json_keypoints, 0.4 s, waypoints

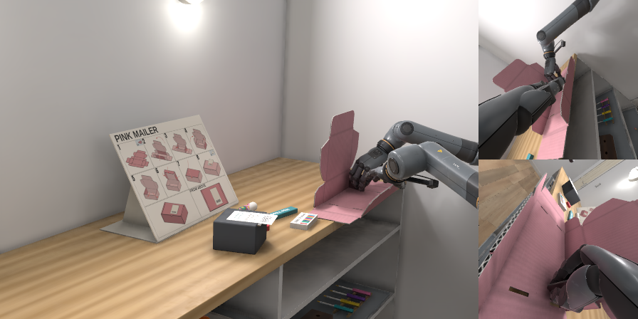R 600 -186 871, 36 -4 -93, 32 94 8, 0, tips 16 39 123, 24 53 124, 6 53 125, -13 54 122. L 426 148 927, 35 -16 -92, -40 87 -30, 29, tips 68 -96 78, 33 -139 100, 6 -145 109, -21 -138 104. Base. Camera -73 1748 1406, 50 -84 -22, -86 -52 2
{"right": {"points": [556.3, -180.7, 982.3, 596.8, -195.5, 869.9, 603.3, -176.6, 871.6], "thumb": [15.8, 39.1, 123.2], "index": [24.0, 53.0, 123.6], "middle": [5.6, 53.1, 125.2], "ring": [-13.2, 53.7, 121.6]}, "left": {"points": [384.1, 166.9, 1037.8, 416.5, 169.0, 919.6, 436.1, 126.1, 934.6], "thumb": [67.9, -96.3, 77.6], "index": [32.9, -139.4, 99.9], "middle": [5.6, -145.1, 108.9], "ring": [-21.1, -137.7, 104.1]}, "base": [0.0, 0.0, 0.000]}

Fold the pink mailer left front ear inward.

{"right": {"points": [560.8, -183.6, 972.2, 599.4, -198.3, 859.0, 605.6, -179.3, 860.5], "thumb": [20.1, 57.1, 116.5], "index": [23.0, 46.0, 120.8], "middle": [5.6, 45.7, 122.0], "ring": [-13.1, 50.1, 120.3]}, "left": {"points": [387.3, 165.9, 1036.6, 425.3, 155.4, 922.8, 433.2, 138.0, 928.8], "thumb": [50.9, -85.6, 91.8], "index": [31.1, -120.8, 114.6], "middle": [5.6, -50.9, 106.3], "ring": [-14.5, -63.6, 113.8]}, "base": [-0.2, 0.0, 0.000]}
